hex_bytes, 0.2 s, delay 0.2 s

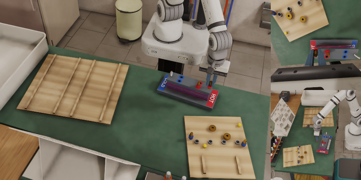R 316 992 954, 1 100 -1, -94 1 35, 11. Base. Camera 1156, 0 74 68, 100 0 0

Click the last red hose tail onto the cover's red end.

7028AE8E8800800800FFF800800800
